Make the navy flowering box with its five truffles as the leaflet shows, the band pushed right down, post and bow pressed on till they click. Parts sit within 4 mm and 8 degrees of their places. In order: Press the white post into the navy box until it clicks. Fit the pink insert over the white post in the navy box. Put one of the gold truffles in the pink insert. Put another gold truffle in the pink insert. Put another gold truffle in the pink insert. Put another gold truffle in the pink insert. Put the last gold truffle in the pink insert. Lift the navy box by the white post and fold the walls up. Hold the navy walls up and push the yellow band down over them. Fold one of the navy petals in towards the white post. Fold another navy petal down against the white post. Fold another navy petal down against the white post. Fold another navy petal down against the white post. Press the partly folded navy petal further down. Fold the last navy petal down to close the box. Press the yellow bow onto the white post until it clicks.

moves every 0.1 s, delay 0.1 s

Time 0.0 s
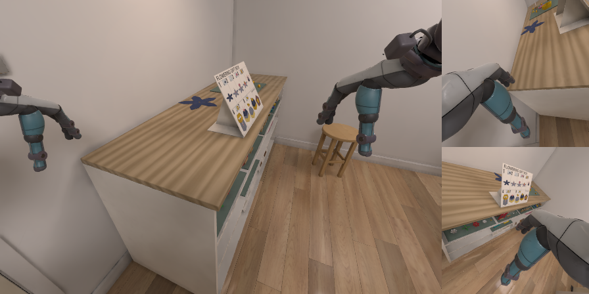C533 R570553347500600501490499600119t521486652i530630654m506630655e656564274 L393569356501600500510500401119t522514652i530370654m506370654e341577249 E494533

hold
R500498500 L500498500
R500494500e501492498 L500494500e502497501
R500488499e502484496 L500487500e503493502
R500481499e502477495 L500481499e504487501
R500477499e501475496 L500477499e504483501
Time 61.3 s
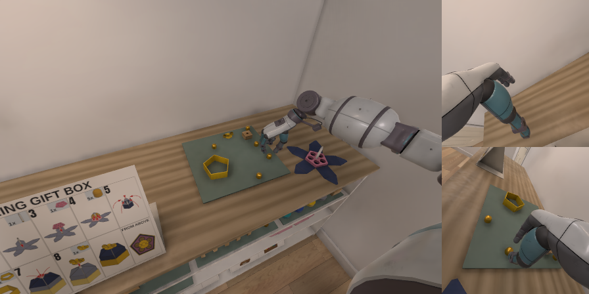C544 R556649399500600500400500500015t522533653i523582655m509554592e642583310 L353569335501600501540500408119t522514652i530370654m506370654e343583220 E476544

R499512500t500504500i501494500
R499506500t500504500
Ri500495500
R500501500t499500500i500495500
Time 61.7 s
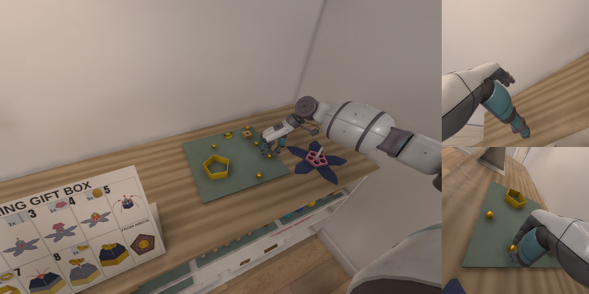C544 R555654399500600500400500500009t522536653i524577655m509554593e641585310 L353569335501600500540500408119t522514652i530370654m506370654e343583219 E476544

Ri500499500
Rt500504499i501496498m500500498
Rt501507499i501494498m500499496
hold
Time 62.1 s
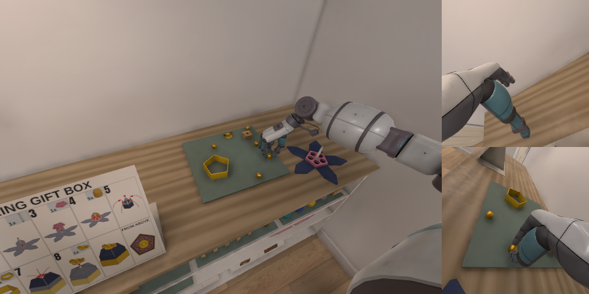C544 R555654399500600500400500500009t521536653i524576655m509554593e641585310 L353569335501600501540500408119t522514652i530370654m506370654e343583220 E476544

R501498500t501507499m500500496
R501494500i501494498m500500496
R503486500t501507498i501493498m500500496
R509475501501499500500m500500496
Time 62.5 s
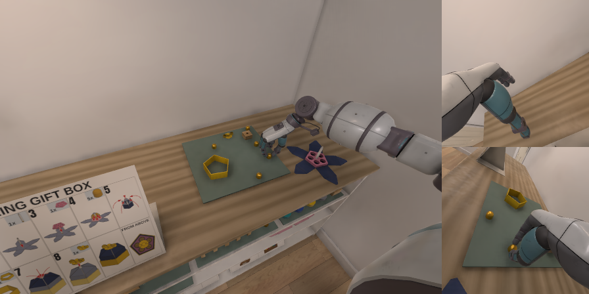C544 R556654399500600500400500500007t521538653i524575655m509554588e641585310 L353569335501600500540500408119t522514652i530370654m506370654e343583220 E476544

R519468502501497500500
R532468503500495500500m500500496
R544476504499494500500
R555486506499493500500m500500496
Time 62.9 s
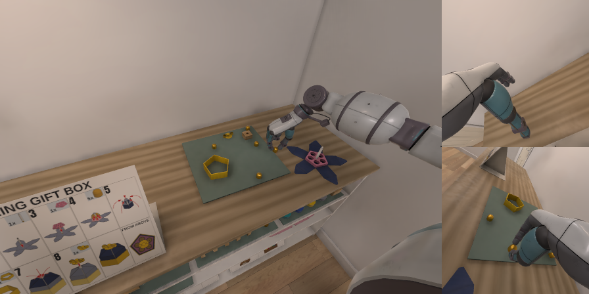C544 R563643400500600501400500497006t522538653i524575655m509554583e645578309 L353569335501600501540500408119t522514652i530370654m506370654e344583220 E476544

R562495506499492500500e510483493
R565499506499491500500
R563501506500491500500m500502499
R557507505500491499500
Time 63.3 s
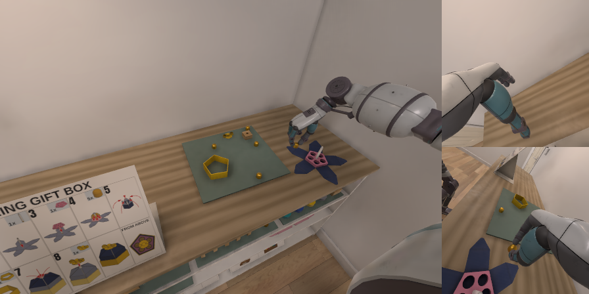C544 R586639402499600501401500486006t522538653i524575655m509554579e649571306 L353569335501600501540500408119t522514652i530370654m506370654e343583219 E476544

R547513504500493499500
R534519503499495499500
R521521502499497499500
R509519501
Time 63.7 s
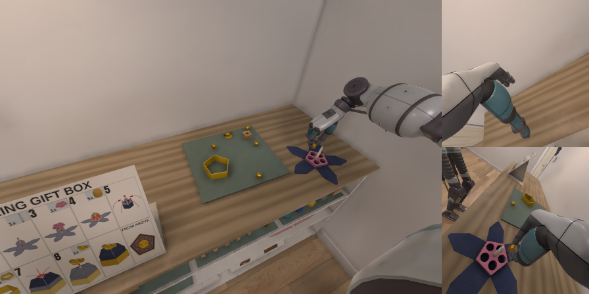C544 R606643403499600501403499476007t522538653i524575655m509556579e648572306 L353569335501600501540500408119t522514652i530370654m506370654e343583220 E476544

R502513500
R500507500
hold
R500500500
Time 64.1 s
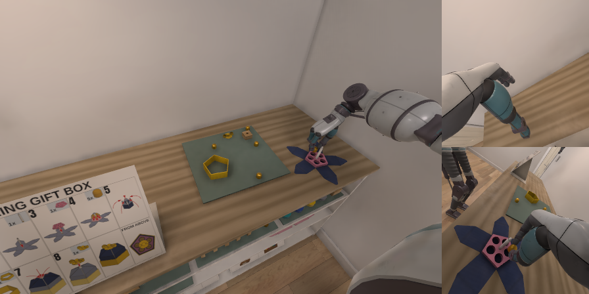C544 R608649403499600500403499475007t522538653i524575655m509556579e647575307 L353569335501600501540500408119t522514652i530370654m506370654e343583219 E476544

hold
hold
R500503500
R500506500
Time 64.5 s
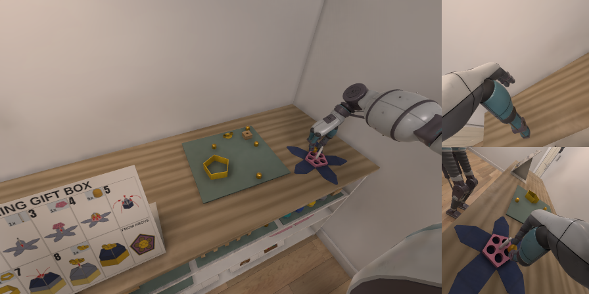C544 R608649403500600500403500475007t522538653i524575655m509556579e647575307 L353569335501600501540500408119t522514652i530370654m506370654e343583220 E476544

R501510500
R501513500
R501512500500500499500
R500509500t501506499i501494499
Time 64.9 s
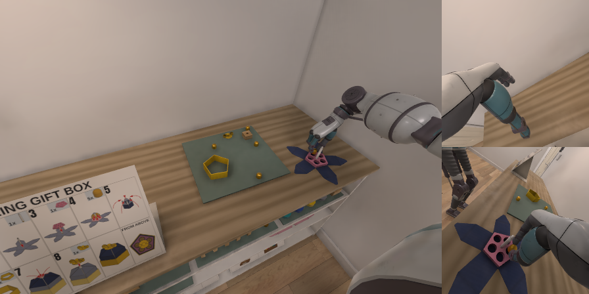C544 R608652403500600500403500475007t522538653i524575655m509556579e646577307 L353569335501600501540500408119t522514652i530370654m506370654e343583220 E476544

R500504500t500502500i500497500
Rt500499500i500500499
Ri500501500
R500500500t500499500
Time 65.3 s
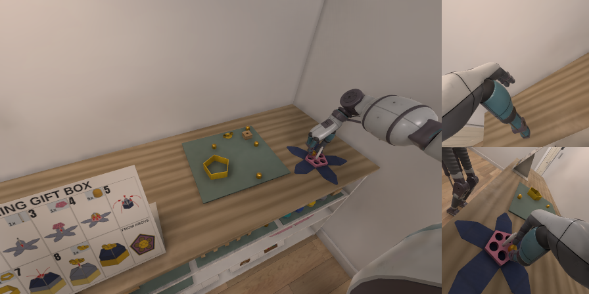C544 R608654403501600500403501475008t521537653i524575655m509556579e646578307 L353569335501600501540500408119t522514652i530370654m506370654e343583220 E476544

Ri500501500
Rt500499500i500501500
Ri499503500m500500502
Rt501500500m500498508
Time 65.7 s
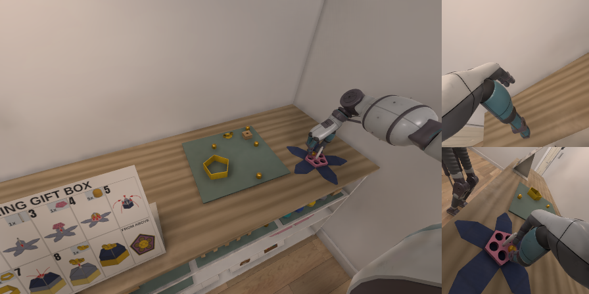C544 R608654403501600500403501475010t521536653i524577655m509556579e646578307 L353569335501600501540500408119t522514652i530370654m506370654e343583220 E476544

Rt500501500m500499505
Ri500501500m500499508
Rm500501505
hold
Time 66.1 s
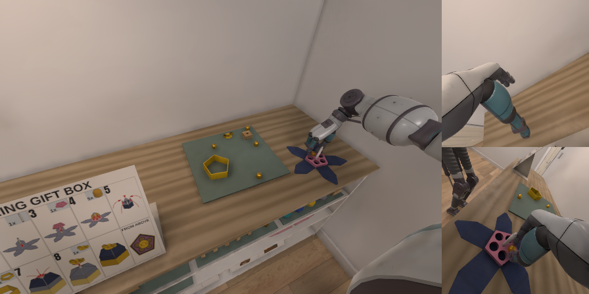C544 R608654403501600500403501475011t521536653i523580655m509555585e646578307 L353569335501600501540500408119t522514652i530370654m506370654e343583220 E476544

Rm500500503
Rm500500502
Rm500500502
R500498500m500500502
R500494500e502494500
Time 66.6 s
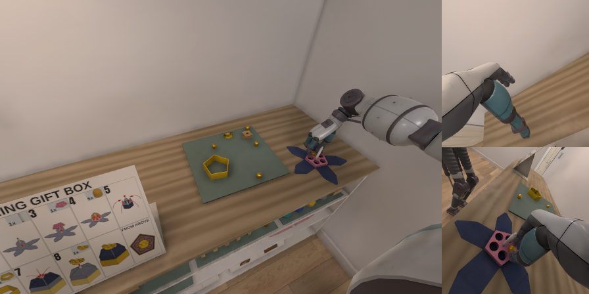C544 R608654403501600500403501475011t521536653i523580655m509555591e646578307 L353569335501600501540500408119t522514652i530370654m506370654e343583220 E476544

R498487501t500498500i500502500e503491499
R492479502501502500500t500495500i499505499e505488499
R482474504502505500500
R469475507502509500500
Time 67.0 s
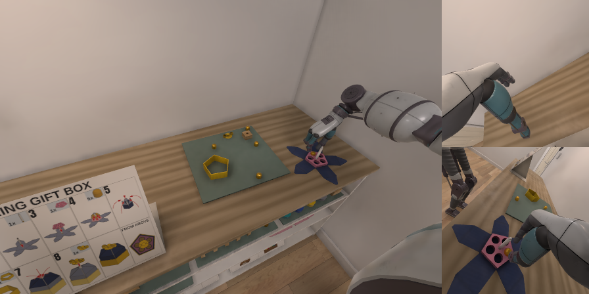C544 R606649404501600501403501477015t521533653i523583655m509555593e647575307 L353569335501600500540500408119t522514652i530370654m506370654e343583219 E476544

R457481510503512499500i500501500
R447489513504515499500
R441494514505517500500
R438497514505518500500
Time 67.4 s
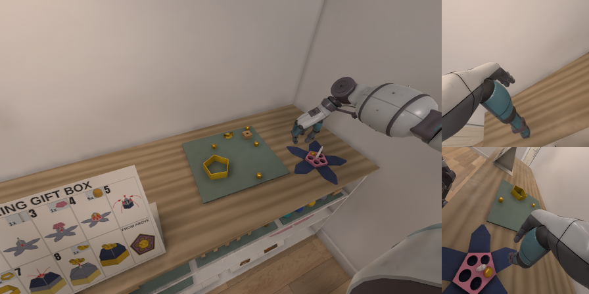C544 R589642408503600505400504494018t521532653i523585654m509555593e647573307 L353569335501600500540500408119t522514652i530370654m506370654e343583220 E476544

R438497514506517500500
R437497515507517501500e489511510
R438499514507517501500e487512511
R442501513506516501500
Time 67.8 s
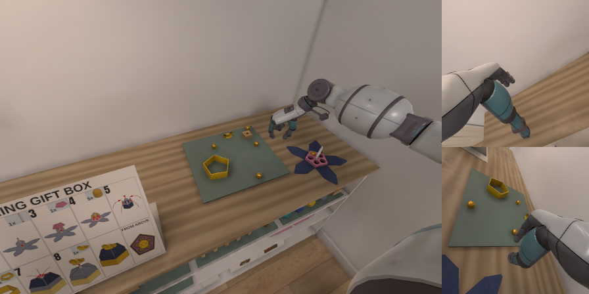C544 R564640415506599511402503519018t521532653i523585654m509555593e643578310 L353569335501600500540500408119t522514652i530370654m506370654e343582220 E476544

R449505512506514501500
R462512509505511501500
R475515506504507501500
R488515503502504501500
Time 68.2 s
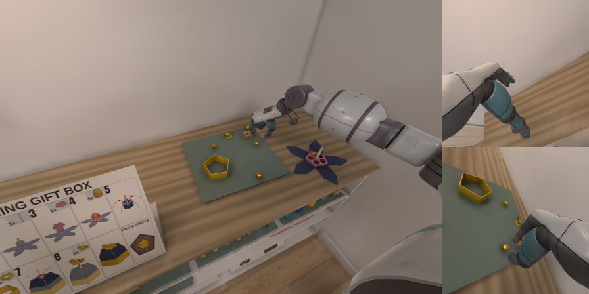C544 R546643419507599515407501536018t521532653i523585654m509555593e637584315 L353569335501600500540500408119t522514652i530370654m506370654e344582220 E476544

R496512501
R500507500
hold
hold
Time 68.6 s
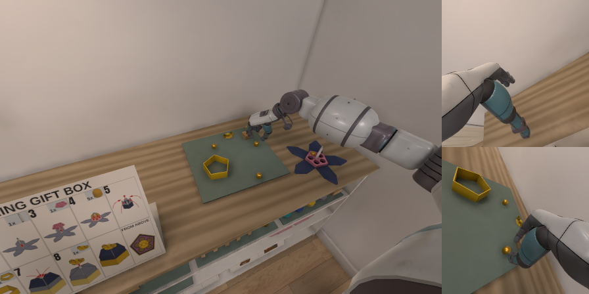C544 R544647420507598516408500538018t521532653i523585654m509555593e635587316 L353569335501600501540500408119t522514652i530370654m506370654e343582220 E476544

R499503500t500501500i500501500
R500508499
R500514499t500504500i500498500m500500499
R501518500t500501500i500500501m499500500
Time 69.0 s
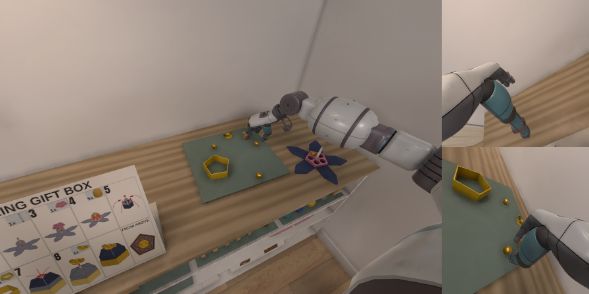C544 R544649420507598516408500538017t521532653i523585654m509555593e635588316 L353569335501600501540500408119t522514652i530370654m506370654e343583220 E476544

R500516500t500504500i500497500
R500512500t500504500i500496500
R500505500i501494500m500500501
Rt500504500
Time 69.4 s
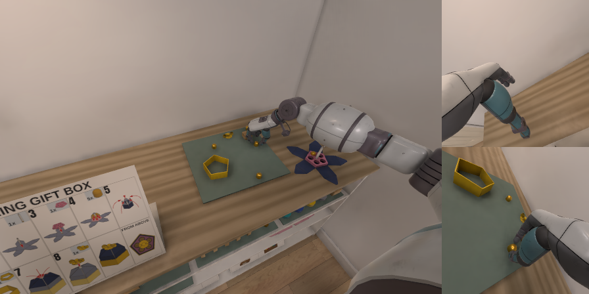C544 R544655420507598516408500538011t522537653i523582655m508555592e634590315 L353569335501600501540500408119t522514652i530370654m506370654e343583219 E476544

Rt500504500i501495500
Rt500499500i500499500
Rt500502499i500496499m500500499
Rt501506498i501493498m500499496
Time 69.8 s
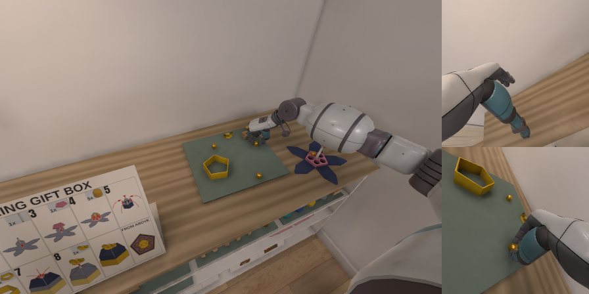C544 R544655420507598517408500538009t521538653i524579655m508555593e634590315 L353569335501600501540500408119t522514652i530370654m506370654e343583220 E476544

hold
R500497500t501507498i501493498m500500496
R501492500m500500496
R504483499500502501500m500500496
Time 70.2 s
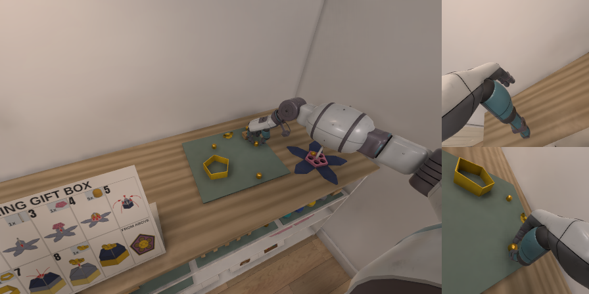C544 R544654420507598517408500538007t522539653i524577655m508554589e634590315 L353569335501600500540500408119t522514652i530370654m506370654e343583219 E476544

R510474496500505501500m500500496
R520469492500510501500
R531470488500515501500m500500496
R543477484499521502500
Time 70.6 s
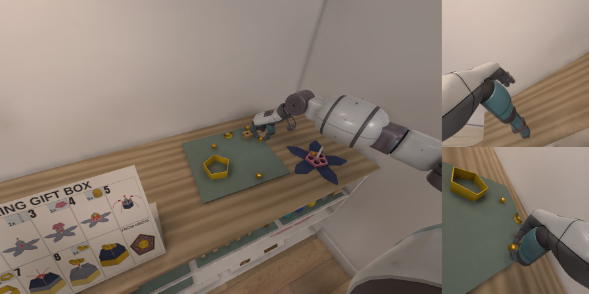C544 R550644418508598516412499547007t522539653i524577655m508554584e639584312 L353569335501600501540500408119t522514652i530370654m506370654e344583219 E476544

R552487481499526501500m500500496
R557495479499528501500
R558499479499529500500m500501498
R559500479499530500500
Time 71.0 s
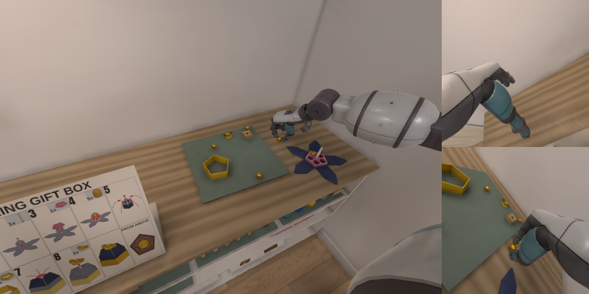C544 R567639411510599513430498572007t522539653i524577655m508554580e653565301 L353569335501600501540500408119t522514652i530370654m506370654e343583220 E476544

R559500478499530499500
R556502479499529499500e508441484
R550507481500526498500
R540514486500521498500
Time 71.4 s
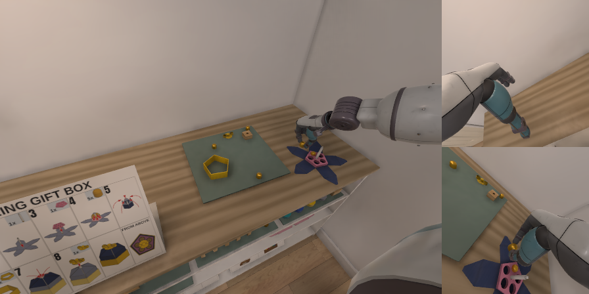C544 R593639401515599506469499595007t522539653i524577655m508555579e660537294 L353569335501600501540500408119t522514652i530370654m506370654e344582220 E476544

R529520490500515498500
R516521494499509499500
R507518498
R501511500
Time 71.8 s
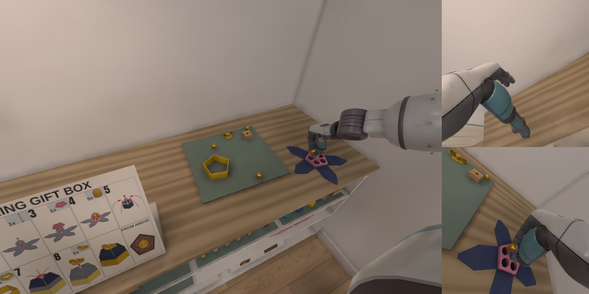C544 R604647397517599503487500599007t522539653i524577655m508555579e660533292 L353569335501600501540500408119t522514652i530370654m506370654e343583219 E476544

R499506500
hold
R500500500
hold
hold
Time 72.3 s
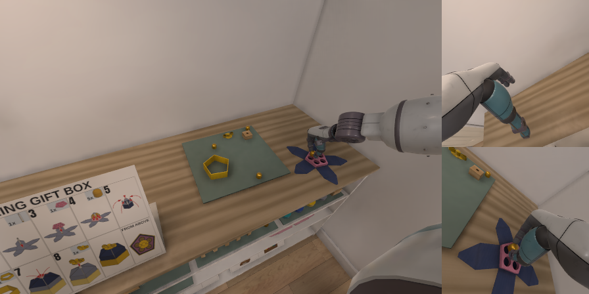C544 R604649397517598502487500599007t522539653i524577655m508555579e660535292 L353569335501600501540500408119t522514652i530370654m506370654e343582220 E476544

R500502500
R500505499
R500510499
R500512499
R500511500
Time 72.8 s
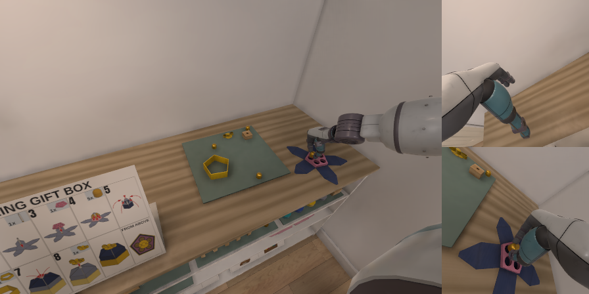C544 R604651396517598502487500599007t522539653i524577655m508555579e660536293 L353569335501600501540500408119t522514652i530370654m506370654e343582220 E476544

R499507500t500505499i500496499
R499504500t500502500i500499500
Rt500499500i500501500
hold
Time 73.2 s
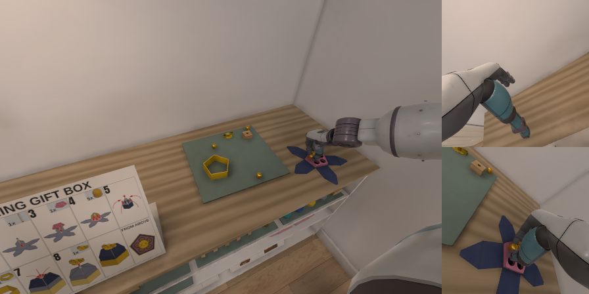C544 R604654396517598502487500599008t522538653i524578655m508555579e660539293 L353569335501600500540500408119t522514652i530370654m506370654e343582219 E476544

Rt500499500i500501500
Rt500499500
Ri500501500
hold
